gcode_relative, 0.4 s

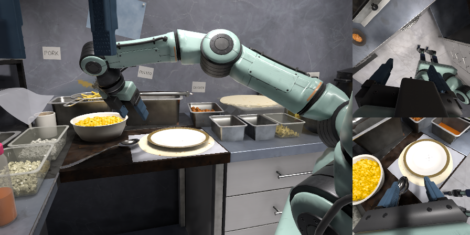R 527 -118 1029, 6 -65 -76, -99 -11 1, 66. L 242 300 1222, 0 0 -100, 0 -100 0, 94. Camera 8 468 1214, 51 -82 -25, -85 -53 -2

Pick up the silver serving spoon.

T1 G91 G1 X44.8 Y35.0 Z-37.6 A-12.0 B-1.7 C15.3 S65.7
